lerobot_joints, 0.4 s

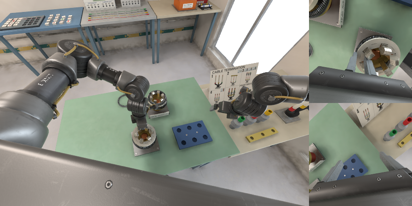R joints 93 41 -116 120 -62 -34 -14, 518 -275 203, 42 -1 -91, -4 -100 0, 110. L joints 82 18 -115 113 -68 -18 -61, 399 137 117, 0 0 -100, -90 -43 0, 21. Torso joints 922. Base. Camera 121 13 757, 56 11 -82, 19 -98 0
{"right_j1.pos": 92.8, "right_j2.pos": 41.1, "right_j3.pos": -115.7, "right_j4.pos": 119.7, "right_j5.pos": -61.9, "right_j6.pos": -34.1, "right_j7.pos": -14.0, "right_grip.pos": 100, "left_j1.pos": 81.8, "left_j2.pos": 18.1, "left_j3.pos": -114.6, "left_j4.pos": 113.4, "left_j5.pos": -67.6, "left_j6.pos": -17.5, "left_j7.pos": -60.9, "left_grip.pos": 19, "t1.pos": 922.2, "forward.pos": 0.0, "left.pos": 0.0, "turn_left.pos": 0.0}

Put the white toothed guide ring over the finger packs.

{"right_j1.pos": 92.9, "right_j2.pos": 41.1, "right_j3.pos": -115.7, "right_j4.pos": 119.7, "right_j5.pos": -61.9, "right_j6.pos": -34.0, "right_j7.pos": -14.0, "right_grip.pos": 100, "left_j1.pos": 81.8, "left_j2.pos": 18.2, "left_j3.pos": -114.7, "left_j4.pos": 113.5, "left_j5.pos": -67.7, "left_j6.pos": -18.1, "left_j7.pos": -60.7, "left_grip.pos": 33, "t1.pos": 922.2, "forward.pos": 0.0, "left.pos": 0.0, "turn_left.pos": 0.0}
